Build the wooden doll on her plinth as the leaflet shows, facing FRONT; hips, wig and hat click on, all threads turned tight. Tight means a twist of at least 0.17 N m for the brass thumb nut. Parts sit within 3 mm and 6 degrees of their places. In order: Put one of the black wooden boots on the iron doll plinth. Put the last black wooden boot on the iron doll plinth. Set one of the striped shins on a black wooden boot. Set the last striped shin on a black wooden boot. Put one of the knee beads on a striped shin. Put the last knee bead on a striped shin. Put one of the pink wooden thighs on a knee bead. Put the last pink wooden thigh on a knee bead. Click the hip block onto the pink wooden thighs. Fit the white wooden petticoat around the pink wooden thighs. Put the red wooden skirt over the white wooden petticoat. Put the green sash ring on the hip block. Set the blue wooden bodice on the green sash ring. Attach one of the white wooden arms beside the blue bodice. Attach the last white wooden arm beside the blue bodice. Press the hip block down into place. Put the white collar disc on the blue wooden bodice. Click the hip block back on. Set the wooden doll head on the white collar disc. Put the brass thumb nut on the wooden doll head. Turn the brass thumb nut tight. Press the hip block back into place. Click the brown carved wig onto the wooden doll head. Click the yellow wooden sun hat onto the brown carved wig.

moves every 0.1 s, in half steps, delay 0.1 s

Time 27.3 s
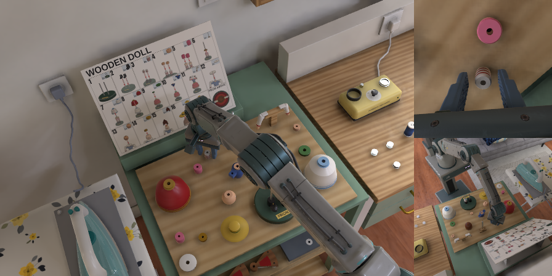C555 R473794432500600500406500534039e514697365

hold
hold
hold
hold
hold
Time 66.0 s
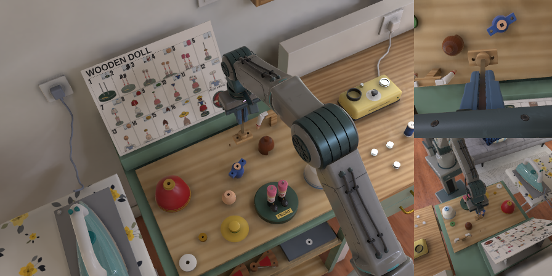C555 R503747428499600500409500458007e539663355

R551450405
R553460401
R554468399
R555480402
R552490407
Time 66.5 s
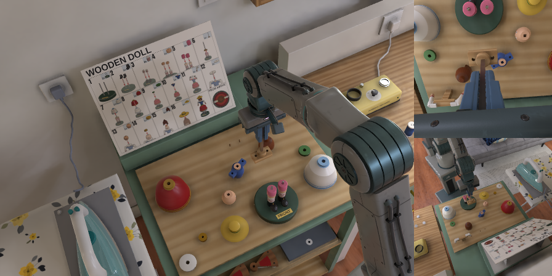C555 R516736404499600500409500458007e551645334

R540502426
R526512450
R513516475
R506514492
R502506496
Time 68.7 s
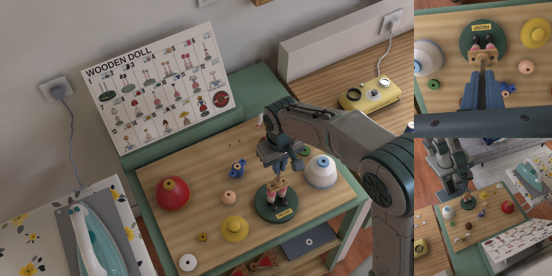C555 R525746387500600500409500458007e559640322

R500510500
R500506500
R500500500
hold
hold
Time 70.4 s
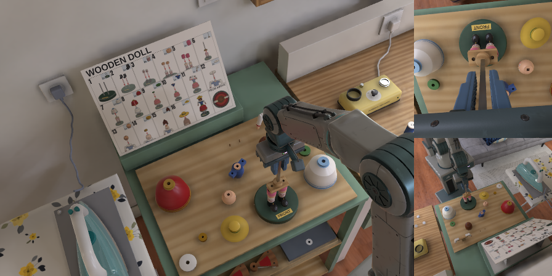C555 R525746387500600500409500458017e559639322

R500492500
R500470500
R500442500
R500414500
R501402503
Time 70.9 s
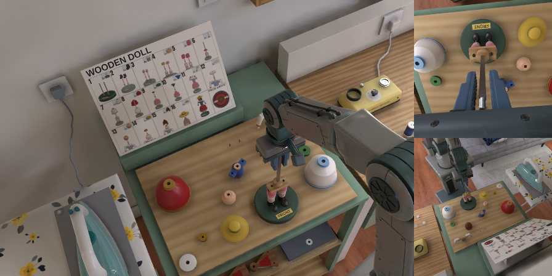C555 R525738387500600500409500458017e561639319

R506404505496498498500
R521422512488492492500
R547444527471480483500
R571472542457470474540
R586502553448466468540
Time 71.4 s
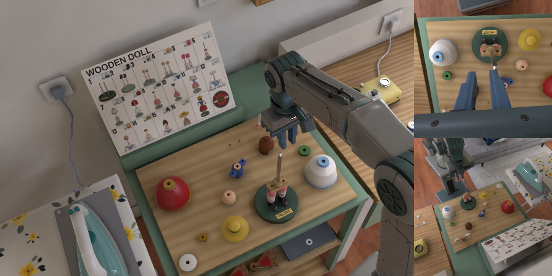C555 R531718390507599488413500450017e563638318

R592528554448466464540
R587552550453466462540
R578572546461468465537
R566586538470474469500
R555594533476478474500
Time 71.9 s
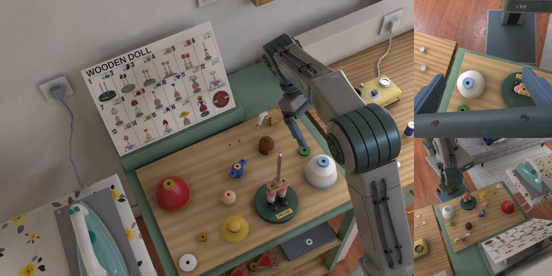C555 R552728403542581459431500428102e552651345

R545600527482482477500
R534606522487486481500
R526608516490488487500
R518610513493492490500
R514608508496494494500
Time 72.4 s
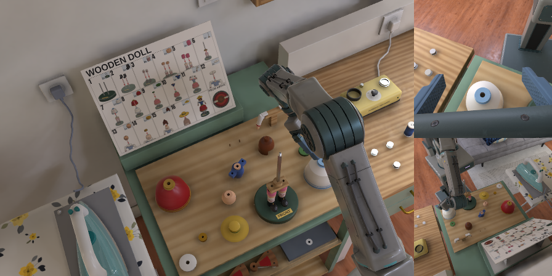C555 R561754408560567456441500419102e544666362

R508600506497496497500
R504576502
R500550500
R500522500
R500506500
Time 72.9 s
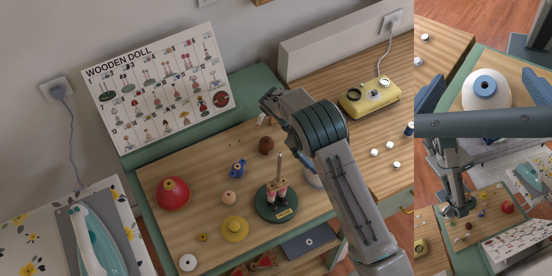C555 R562773409563564456442500418102e540678371

hold
hold
R499524497
R500546496
R500556496
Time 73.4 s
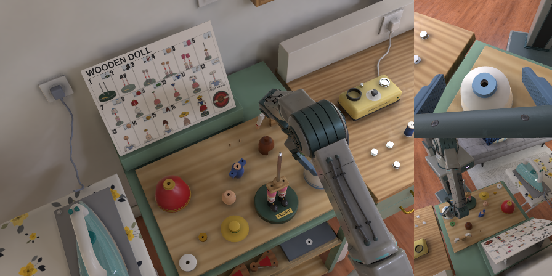C555 R562777409562564456442500418102e540679371

R500548500
R500530500
R500514500500500500477
hold
hold
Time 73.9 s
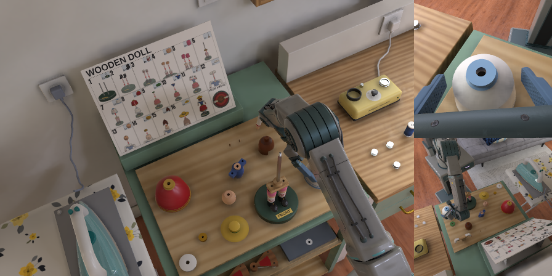C555 R562785409563564456442500418085e539685375

hold
R500496500
R500476500500500500496
R500452500
R498422499500498500500
R495402496500496500500
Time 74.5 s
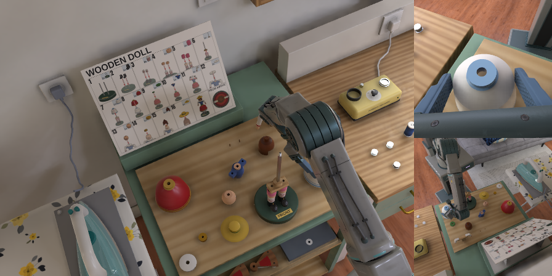C555 R562780409563564456442500418083e539682373

R493388490501492498500
R491386485501488498500
R488388482498486499500
R486390478498482499500
R481392474498478499500
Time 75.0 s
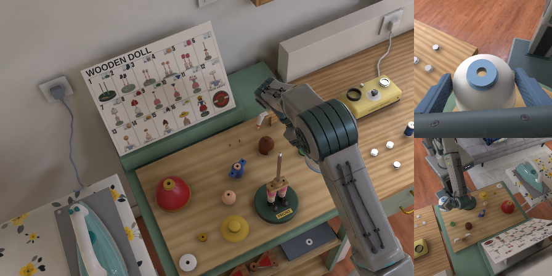C555 R560754406566564461449500414083e542666360

R475392467500472500500
R471396461500468500500
R469402456500464500500
R465408451499458497500
R460414447499454497500
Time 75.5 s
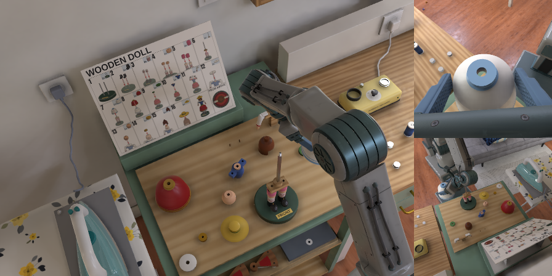C555 R554728398573565479472500404083e546650340

R456420441500450500500
R452430435500446500500
R448442431498442499500
R447458433498444499500
R456480446498456499500
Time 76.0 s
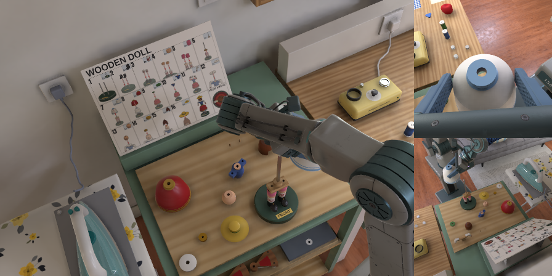C555 R543709382576564514518500402083e556639317

R471498463500468500500
R482508481500482500500
R492510492
hold
R499504502499500502500
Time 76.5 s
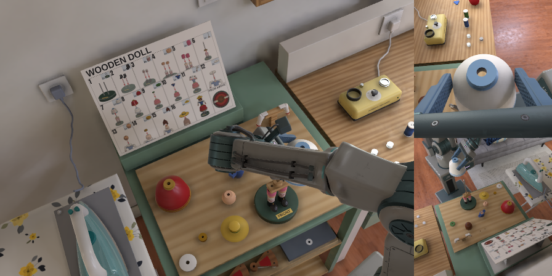C555 R536707373570564532542500409083e561637308

R500500500
hold
hold
R487498518
R471496540
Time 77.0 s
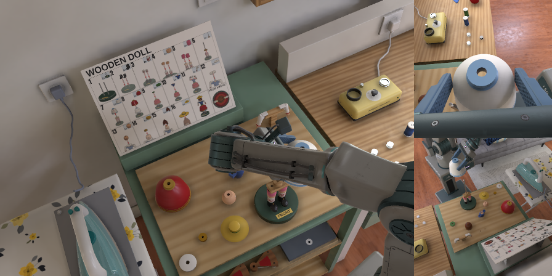C555 R536708374569564532542500409083e562637308

R457502562
R452512568
R465530548
R482548525
R498562505
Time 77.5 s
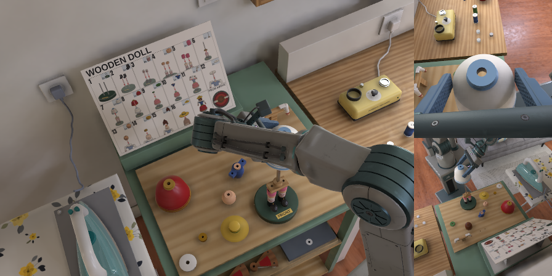C555 R527710386570564532542500409083e551640318

R502568501
R500570500
R500566500
R500550500
R501534498
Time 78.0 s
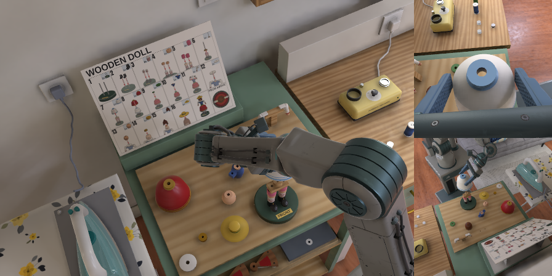C555 R526726387570564532542500409083e545643323

R501522498
R500520500
R500520500
R500524500
R501538498
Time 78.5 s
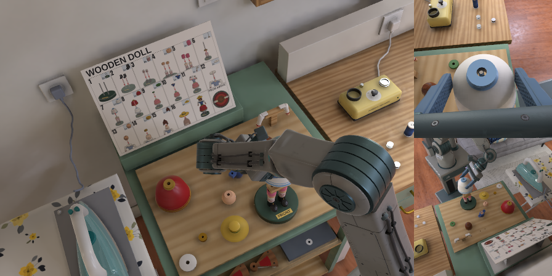C555 R527733387570564532542500409083e543645325

R500554500
R500566500
R501568498
R501570498
R500572500
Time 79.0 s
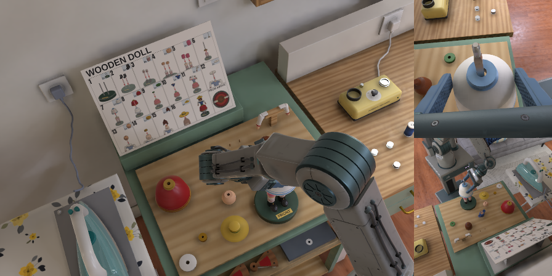C555 R527747387570564532542500409083e537649330

R501572498
R501568498
R501554498
R501536498
R503518499
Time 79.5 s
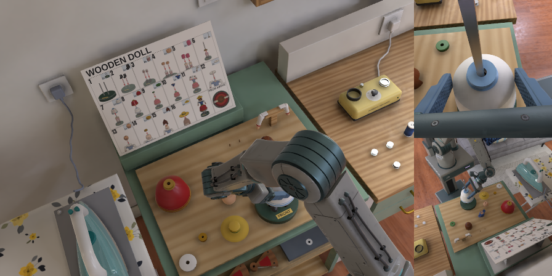C555 R526763387570564532542500409083e528656337

hold
hold
hold
R500500500
hold
hold
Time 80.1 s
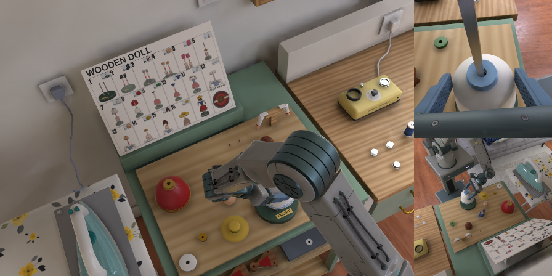C555 R526766387569564532542500409083e527658337

hold
R500498500500500500510
hold
R500498500
R500482500
R501458498
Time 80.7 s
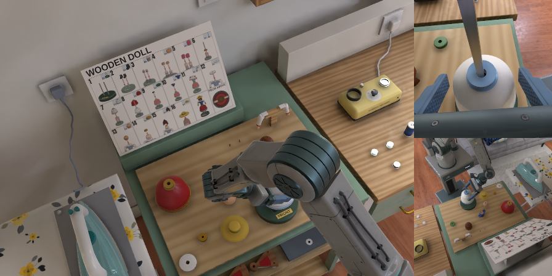C555 R526766387570564532542500409093e527658338

R501428498
R502402501
R499390502
R497392501
R477414503501496498500
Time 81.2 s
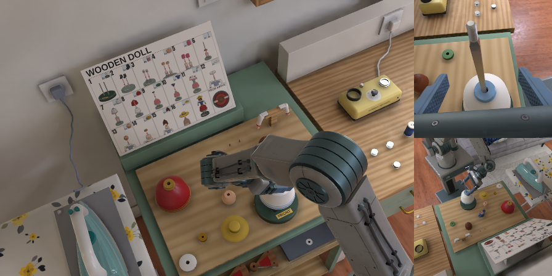C555 R527747387569565532542500409093e537649330

R448438508501490498500
R416468513499484497500
R394490516498480499517
R384510519500478500500
R383522518502478501500
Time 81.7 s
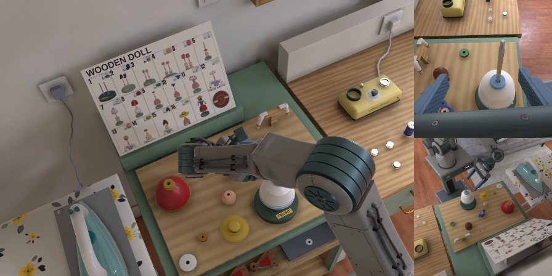C555 R512733389566564538551499414093e535649328

R383530518500478500500
R385538517500478500500
R387544518500478500500
R390548517502478501500
R390554517500478500500
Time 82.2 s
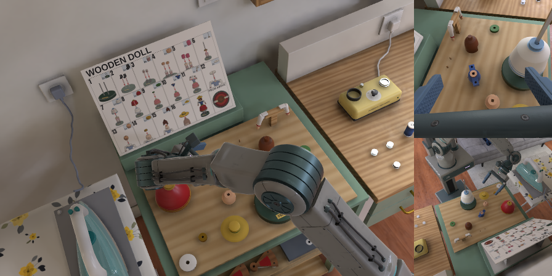C555 R483741393558564550566499424110e519661333

R395560515500480500500
R399570514500480500500
R406576515501482503500
R416586511501484503500
R432592511502486501500
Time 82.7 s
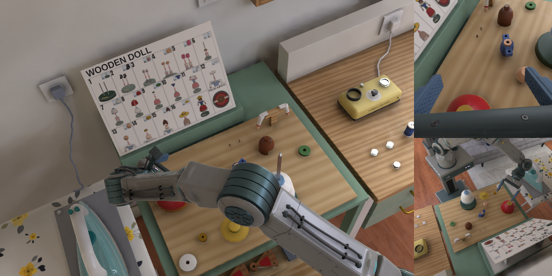C555 R457756397549564559577499436110e502681336

R453586508500488500500
R476568505
R492540503
hold
R500504500
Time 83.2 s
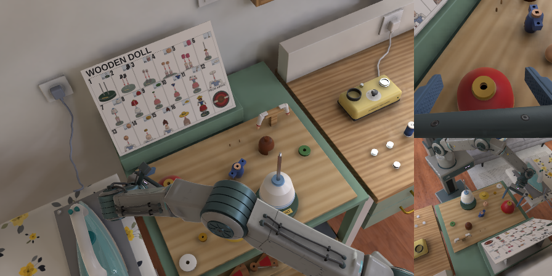C555 R446774399545564562582499442110e494697337

hold
R500500500
R500504500
R500524500
R501542498
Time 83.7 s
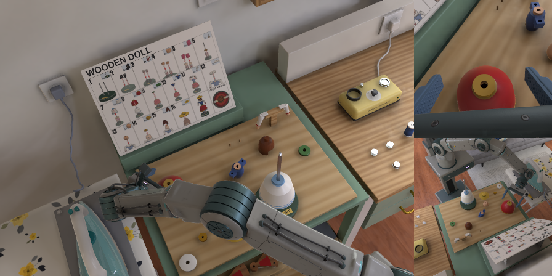C555 R446775399544564562582500442110e494697337

R500550500
R500540500
R500524500
R500508500
hold
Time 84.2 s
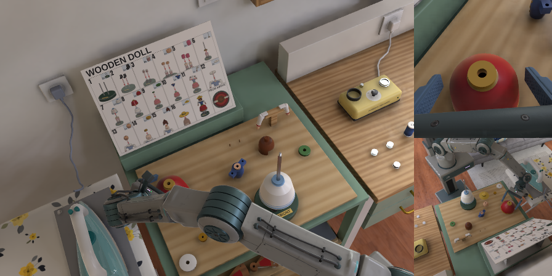C555 R446784399545564562582500442110e492703337

R502500501500500500479
hold
hold
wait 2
R500484500500500500495
R503462499
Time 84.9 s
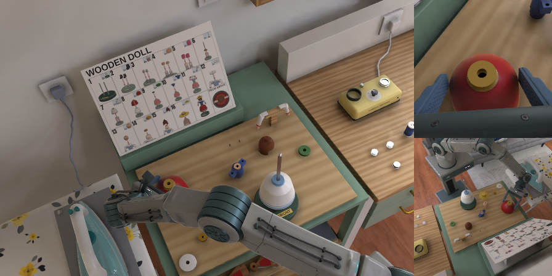C555 R446784399544564563582500442093e492703337

R507430499
R514406498500504500500
R523392497500508500500e534430498
R535390496500510500500e539426500
R545392496500512500500
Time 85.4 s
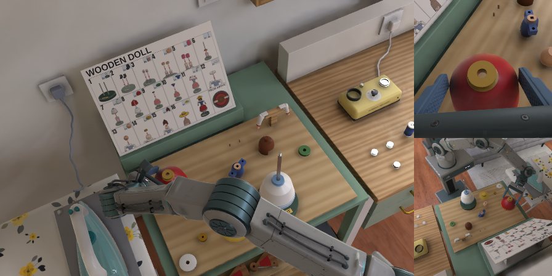C555 R448767398546564561580500441093e496691336

R553394493500514500500
R559400491500516500500
R563402491501516498500
R569406491501518498500
R572408490500520500500
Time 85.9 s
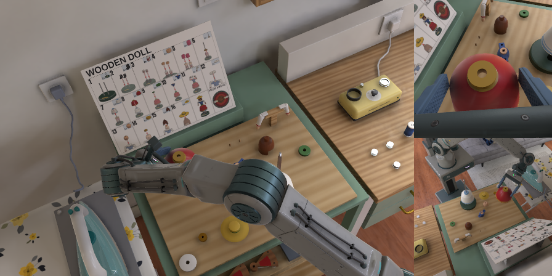C555 R462741396552564556573500432093e508672334

R577412488500522500500
R582416488500522500500
R586420488501522498500
R588422489501524498500
R591430488500524500500
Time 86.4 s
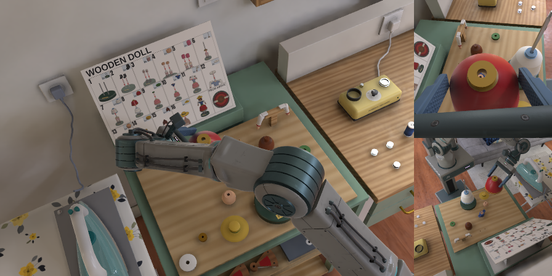C555 R482719393561564546560501420093e522657330

R589438487500524500500
R578456487498522499500
R559478491498518499500
R535498496
R516506498501504498500
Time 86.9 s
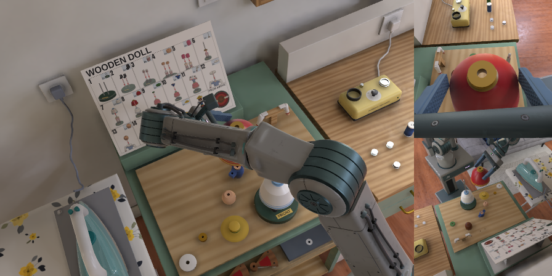C555 R502706390569565533544500410093e534649326

R505506498
hold
hold
hold
hold
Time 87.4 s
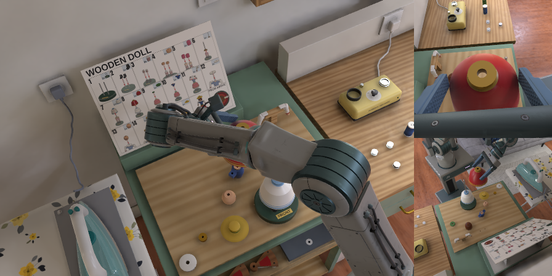C555 R504707390570564532542500409093e535648326

R522496499
R550494496
R583494491
R598500487
R586516488
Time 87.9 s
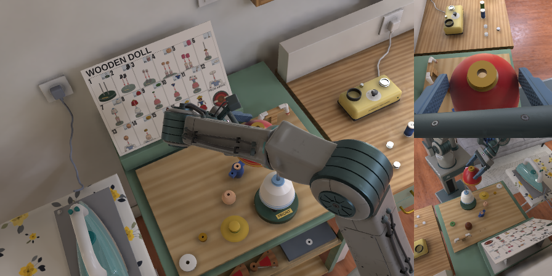C555 R515707389570564533543500409093e542644323

R561532492
R530552496
R510564498
R500570500
R497570501
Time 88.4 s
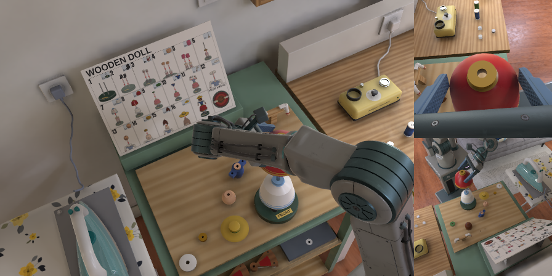C555 R526718387570564532542500409093e548641320

R500560500
R501546498
R501532498
R500524500
R500518500
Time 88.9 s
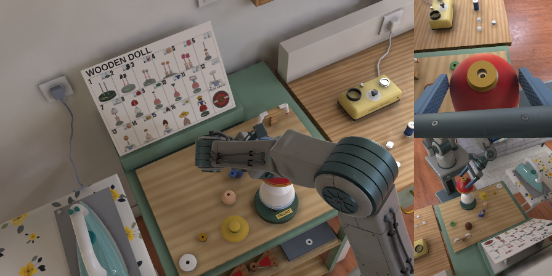C555 R526730387570564532542500409093e543644324

R500520500
R500528500
R500540500
R500554500
R500566500
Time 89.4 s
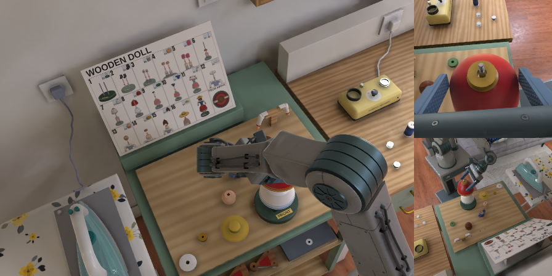C555 R526738387570564532542500409093e540646326

R500570500499500502500
R500570500
R500570500
R501568498
R501554498
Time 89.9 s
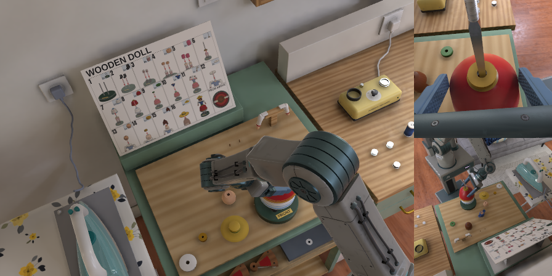C555 R526756387569564532542500409093e533652333

R501536498
R500516500
hold
hold
hold
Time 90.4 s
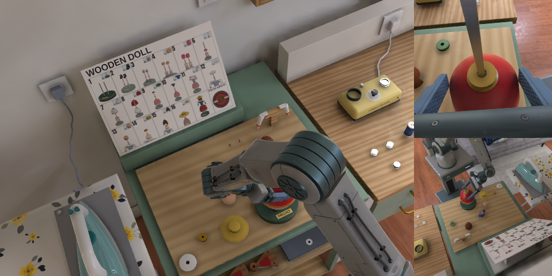C555 R526762387569564532542500409093e529656336

hold
R500500500500500500510
R502500501500500500509
hold
hold
R500488500
